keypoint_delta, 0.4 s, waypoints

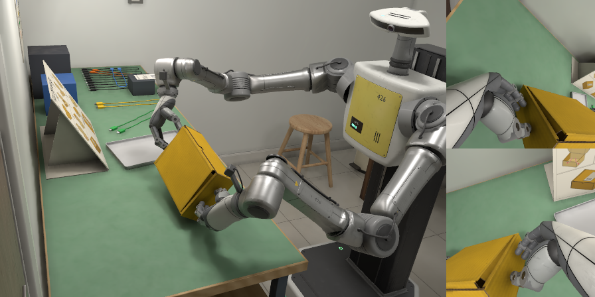R -108 567 1171, 60 58 -55, -73 68 -9, 32, tips 15 27 134, 25 75 135, 7 75 135, -11 75 132. L 11 617 934, -16 26 95, 62 -72 30, 32, tips 15 -26 134, 25 -74 136, 7 -75 135, -11 -76 131. Base. Camera 1510, 3 44 90, 100 -7 0

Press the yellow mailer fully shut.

R550521531477514480455496468t499497501i500501500m500500500 L528494528493537494471518479t500502500i500500500m500500500r500501500
